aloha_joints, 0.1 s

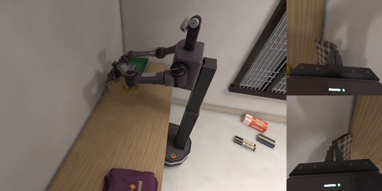R joints 53 21 -52 62 -35 -29 -23, 751 -78 245, 67 31 -68, -66 -18 -73, 7. L joints 79 11 -98 63 -51 -47 55, 712 67 246, 70 19 -68, 66 17 73, 4. Torso joints 868. Base. Camera 45 980 1145, 22 -67 -70, -94 -34 2
[1.380, 0.200, -1.708, 1.100, -0.895, -0.819, 0.955, 0.04, 0.933, 0.368, -0.908, 1.077, -0.605, -0.502, -0.402, 0.06, 0.868, 0.000, 0.000, 0.000]

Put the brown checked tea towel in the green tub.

[1.370, 0.117, -1.695, 0.978, -0.890, -0.861, 0.964, 0.00, 0.989, 0.327, -0.917, 0.932, -0.590, -0.373, -0.496, 0.06, 0.868, 0.000, 0.000, 0.000]
